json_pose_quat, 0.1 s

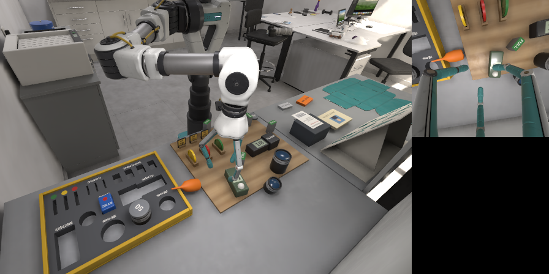R 643 -290 126, -1 0 -100, 65 76 0, 69, tips 0 -40 199, 35 20 200, -35 21 200. Base. Camera 955 -567 598, -63 41 -65, 51 86 5
{"arm": {"position": [0.643, -0.290, 0.126], "rotation": [0.004, -0.346, -0.938, -0.001], "gripper": 0.069, "thumb": [0.000, -0.040, 0.199], "index": [0.035, 0.020, 0.200], "middle": [-0.035, 0.021, 0.200]}, "base": [0.000, 0.000, 0.000]}

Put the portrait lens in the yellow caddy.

{"arm": {"position": [0.651, -0.208, 0.127], "rotation": [0.005, -0.338, -0.941, -0.001], "middle": [-0.035, 0.020, 0.200]}}
